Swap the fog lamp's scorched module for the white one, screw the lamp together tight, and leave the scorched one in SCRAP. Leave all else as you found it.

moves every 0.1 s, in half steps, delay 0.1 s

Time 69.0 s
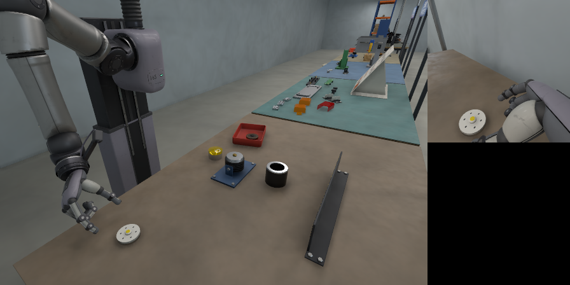C527 R443584337573567488483500401046t513499605i513579605m505536562r491534555e409484375

hold
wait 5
R520516497
R538532493
R551544489
R554546489
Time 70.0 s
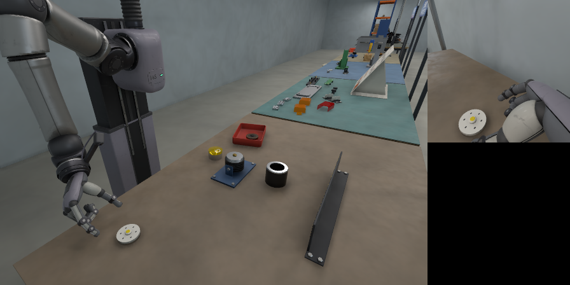C527 R447587336573567488483500401046t513499605i513579605m505536562r491534555e409488373

R545538492
R534530495
R520518497
hold
R504502501
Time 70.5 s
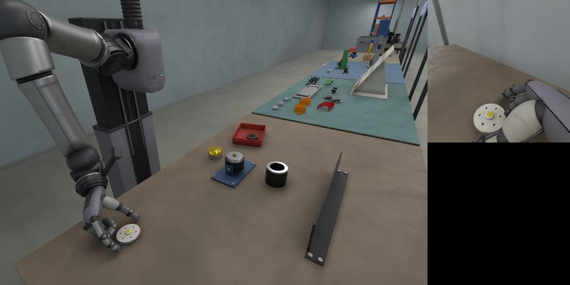C527 R454594334573567488483500401046t513499605i513579605m505536562r491534555e408495371

hold
hold
R501498501t500504500i500494500
Ri500493500
Rt500504500i500493500
Rt500504500i500494500
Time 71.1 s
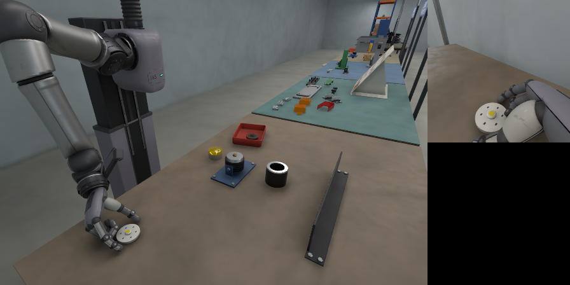C527 R454594334573567488483500401040t513502605i513573605m505536562r491534555e409495371

Rt500504500i500494500
Ri500494500
Rt500503500i500495500
Rt500504500i500495500
Rt500504500i500495500
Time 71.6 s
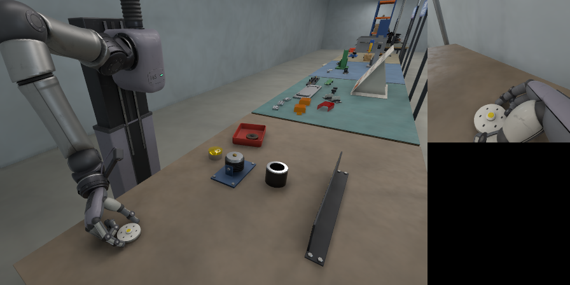C527 R454594334573567488483500401031t513507605i513565605m505536562r491534555e409495371

Rt500502500i500498500
Rt501507500i501493499m500500499r500500499
Rt501513499i501487498m500500497r500500497
R501496501t501514499i502486498
R501480501t500515498i501485497m500500497
R501460501t500516498m500500497r500500498
R507428507500502500500r500500498
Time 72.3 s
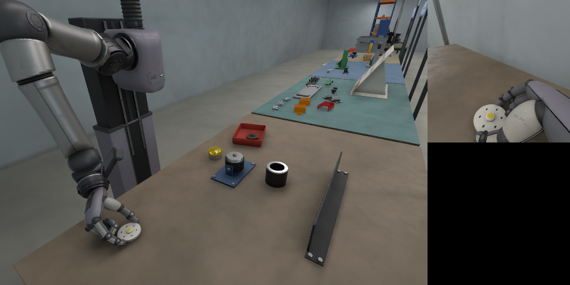C527 R454593334573567488483500401029t512509605i513563605m505536559r492534552e409493371

R514404517500504500500t501515498m500500497r500500498
R539406540500506500500
R563426564500508500500m500500497r500500498
R585456584500508500500
R598476594500508500500
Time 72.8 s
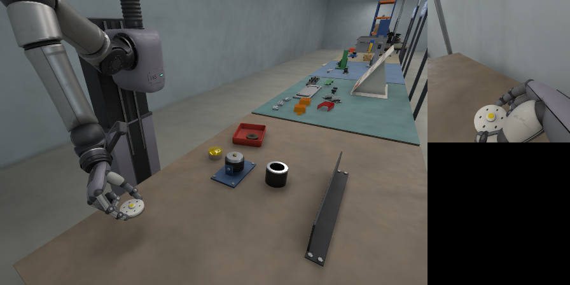C527 R461577340573567485480500402029t512509604i512563605m505536555r492534550e418478378

R602490599500508500500m500501499r500501498
R602494601500506500500
R601494603500506500500
R601494603500506500500
R602494604500506500500m500501499r500501499
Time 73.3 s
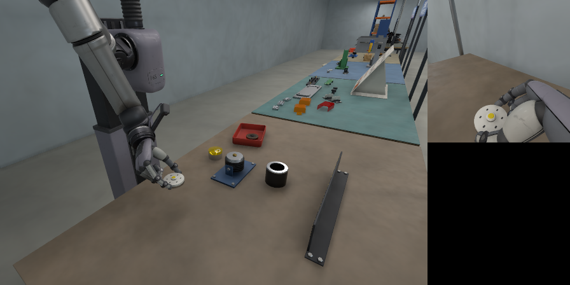C527 R481575359572566481475500403029t512509604i512563605m505537553r492535547e434479380

R604494603500506500500
R604494603500508500500
R604494603500508500500
R602494604
R598496600501506499500
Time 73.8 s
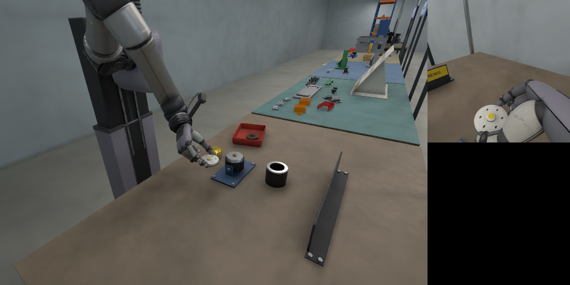C527 R501574378571567477470499405030t512509604i512563605m505538552r491536546e454483388

R581506586501506499500
R562516566
R536518543
hold
hold
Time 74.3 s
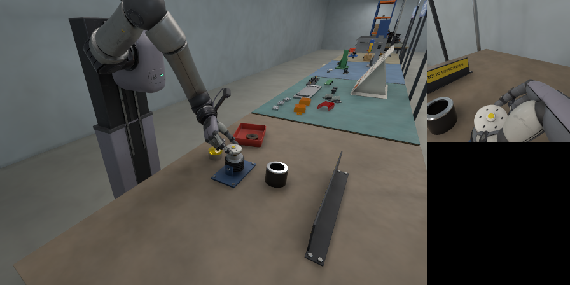C527 R515576392570566475467500406030t512509604i512563605m505538552r491536546e466488395

R500498503500500500500
hold
R500498500
R500502497
R499506493
R497508491
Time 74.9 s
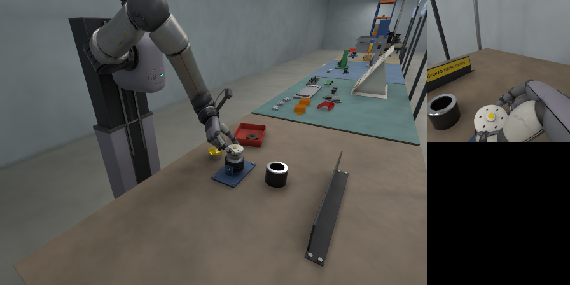C527 R516576393570566475467500406030t512509604i512563605m505538552r491536546e466488395

hold
R499504499
R500506500
R500508500
R500510503
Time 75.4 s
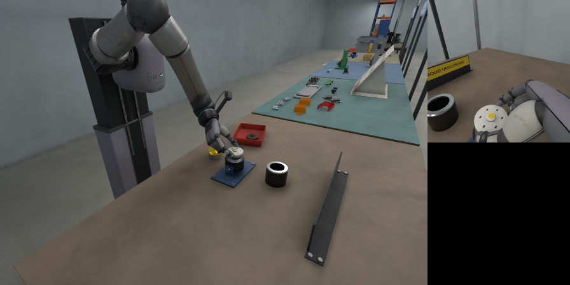C527 R515578391570566475467500406030t512509604i512563605m505538552r491536546e466489395

R500508503
R500506503
hold
hold
R500500500
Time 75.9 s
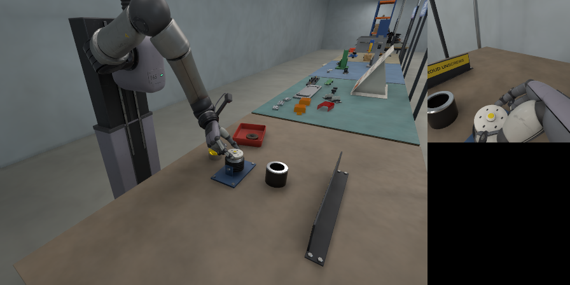C527 R515579391570566475467500406030t513508604i512563605m505538552r491536546e467490395

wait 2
Rt500508500i501493499
Rt500501500i500501500
Rt500499500i500502500
Rt500498500i500503500
Rt500497500i500503500
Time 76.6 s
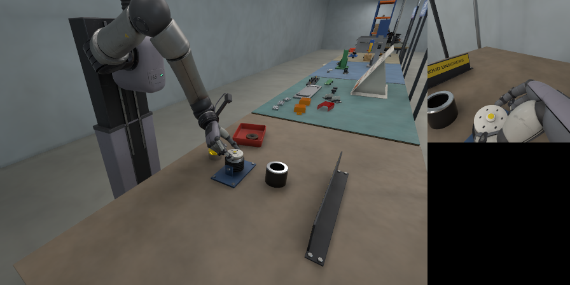C527 R515579391570566475467500406033t512506604i512565605m505538552r491536546e467490395

Rt500493500i500510500m500499502r500499502
Rt500490500i500513500m500498506r500499504
Rt500495500m500498506r500499504
Rm500499506r500499505
Rm500500504r500499505
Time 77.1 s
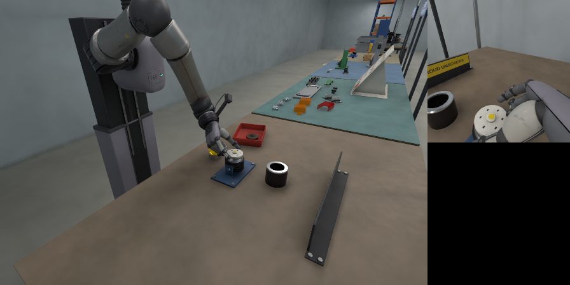C527 R515580391570566475467500406047t512497604i512578605m505536558r492534550e467490395

R496492504t500501500m500501503
R487478507
R473468521500502500500m500500501r500500501
R454464542500504503500m500500501
R439478566501506504500
